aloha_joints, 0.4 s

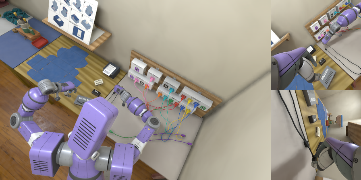R joints 97 35 -81 87 41 -35 -19, 678 -85 57, 66 -21 -72, 31 95 0, 4, tips 15 33 124, 16 60 125, 7 44 65, -10 42 57. L joints 84 59 -22 122 82 -94 15, 459 220 264, 0 -1 -100, -82 57 -1, 15, tips 15 -25 124, 15 -68 125, 6 -43 75, -10 -40 67. Torso joints 387. Base. Camera -22 -173 1251, 51 -3 -86, 11 -99 10
[1.468, 1.021, -0.378, 2.133, 1.438, -1.648, 0.257, 0.16, 0.015, -0.025, 0.124, 0.015, -0.068, 0.125, 0.006, -0.043, 0.075, -0.010, -0.040, 0.067, 1.684, 0.619, -1.415, 1.513, 0.710, -0.613, -0.339, 0.04, 0.015, 0.033, 0.124, 0.016, 0.060, 0.125, 0.007, 0.044, 0.065, -0.010, 0.042, 0.057, 0.387, 0.000, 0.000, 0.000]

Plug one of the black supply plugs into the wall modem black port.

[1.470, 1.021, -0.378, 2.133, 1.439, -1.649, 0.258, 0.16, 0.015, -0.025, 0.125, 0.016, -0.068, 0.126, 0.006, -0.043, 0.074, -0.010, -0.040, 0.067, 1.738, 0.657, -1.432, 1.564, 0.745, -0.644, -0.324, 0.00, 0.016, 0.044, 0.121, 0.017, 0.050, 0.122, 0.007, 0.045, 0.064, -0.010, 0.043, 0.056, 0.386, 0.000, 0.000, 0.000]
